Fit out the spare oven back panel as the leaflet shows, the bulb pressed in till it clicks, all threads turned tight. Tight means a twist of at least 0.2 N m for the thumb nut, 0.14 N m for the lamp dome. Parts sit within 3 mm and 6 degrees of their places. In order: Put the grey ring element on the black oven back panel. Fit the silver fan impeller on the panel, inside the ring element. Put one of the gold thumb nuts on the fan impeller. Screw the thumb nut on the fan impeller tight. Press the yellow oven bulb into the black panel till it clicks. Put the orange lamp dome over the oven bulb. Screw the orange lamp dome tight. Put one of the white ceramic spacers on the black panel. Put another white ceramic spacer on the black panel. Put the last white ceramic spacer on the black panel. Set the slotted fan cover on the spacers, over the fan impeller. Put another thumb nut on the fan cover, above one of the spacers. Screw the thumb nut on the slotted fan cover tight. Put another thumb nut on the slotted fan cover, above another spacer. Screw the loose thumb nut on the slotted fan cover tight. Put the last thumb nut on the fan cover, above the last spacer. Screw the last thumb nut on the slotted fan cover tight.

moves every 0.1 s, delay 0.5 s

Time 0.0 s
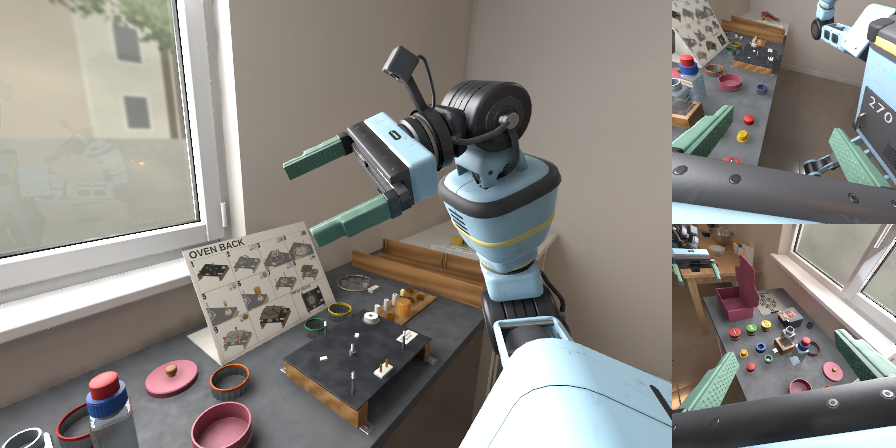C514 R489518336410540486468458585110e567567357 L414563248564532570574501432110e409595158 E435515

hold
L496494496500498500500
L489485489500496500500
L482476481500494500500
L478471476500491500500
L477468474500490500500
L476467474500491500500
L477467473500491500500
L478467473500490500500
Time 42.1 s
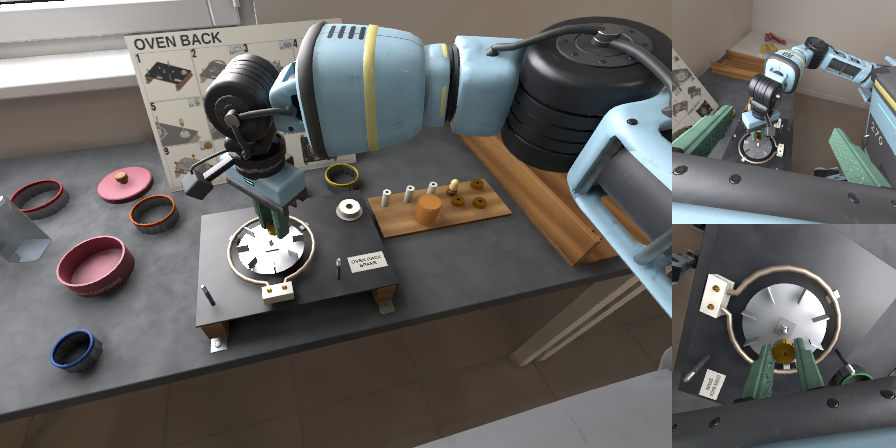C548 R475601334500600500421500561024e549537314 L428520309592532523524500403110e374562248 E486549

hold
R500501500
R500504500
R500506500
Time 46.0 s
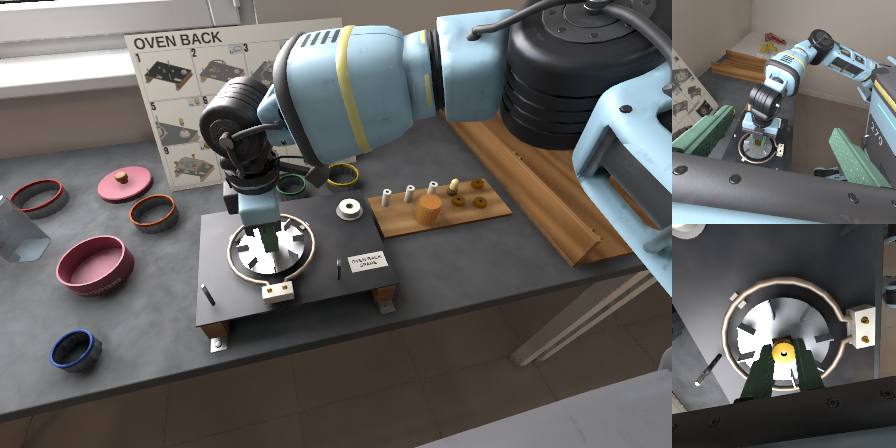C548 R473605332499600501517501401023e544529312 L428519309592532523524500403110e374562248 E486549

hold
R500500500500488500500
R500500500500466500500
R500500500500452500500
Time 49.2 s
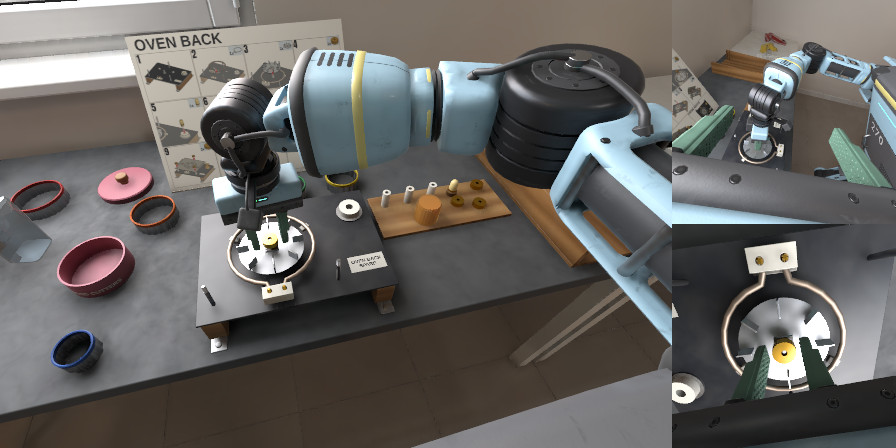C548 R473606332500600500409500459035e547541314 L428520309592532523524500403110e374563248 E486549

hold
R500500500500500500465
hold
hold
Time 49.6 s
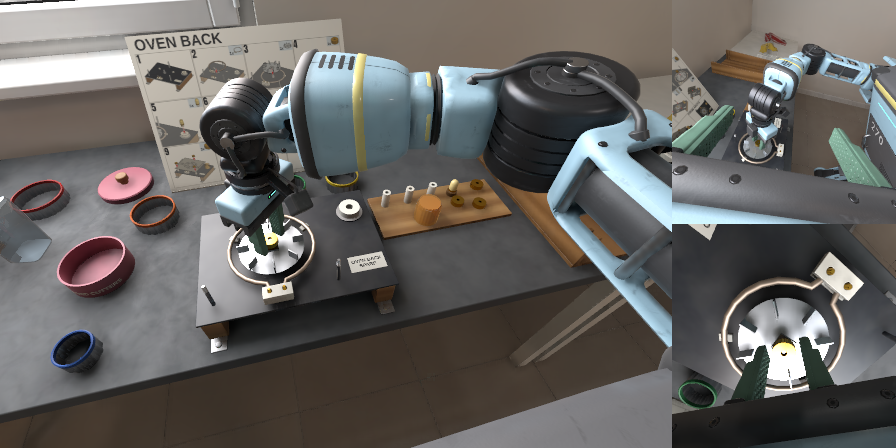C548 R473606332500600500454500411035e547543314 L428520309592532523524500403110e374563248 E486549

hold
R500500500500513500500
R500500500500534500500
R500500500500548500500
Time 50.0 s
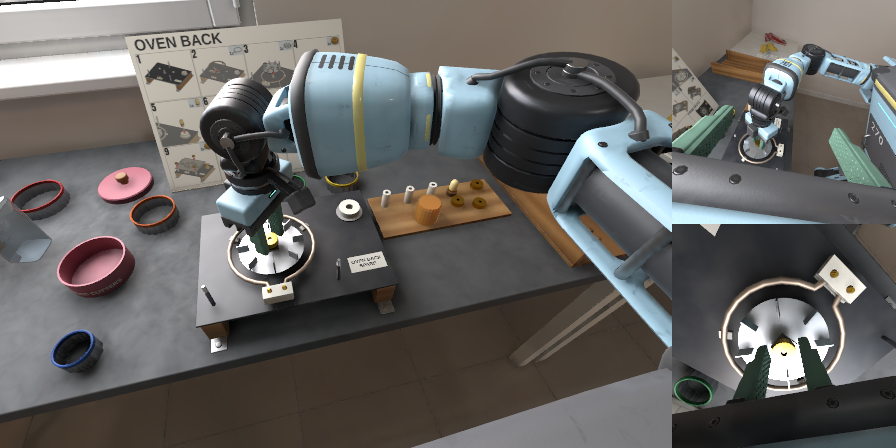C548 R473606332500600500456500410033e547543314 L428520309592532523524500403110e374563248 E486549

R500500500500553500500
R500501500500554500500e499495500
R500501500500554499500
R500501500500554499500
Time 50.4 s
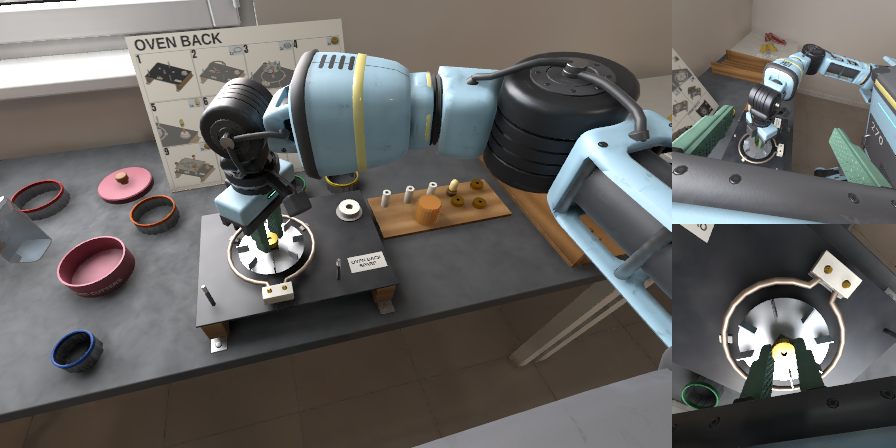C548 R473606332500600500443500418024e547543314 L428520309592532523524500403110e374563248 E486549

R500501500500554500500
R500501500500553500500
R500501500500553500500
R500501500500554500500
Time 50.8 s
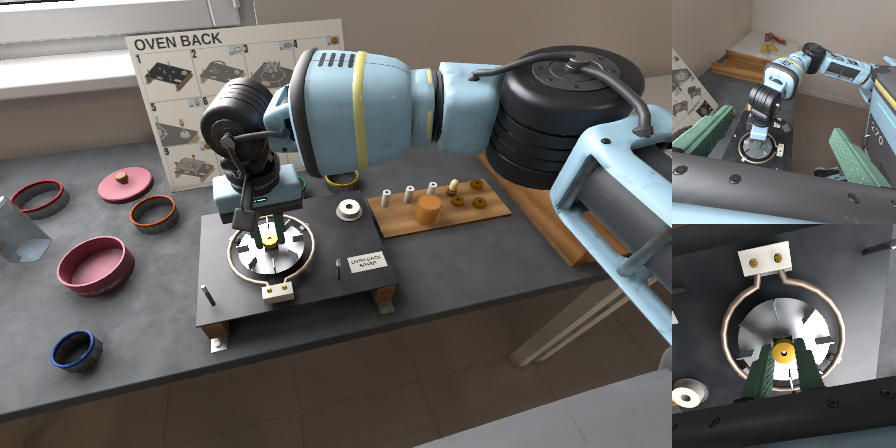C548 R473606332500600500401500484024e547541314 L428520309592532523524500403110e374562248 E486549

R501501500500554500500e499495500
R501501500500554500500
R501501500499554499500
R501501500499553499500
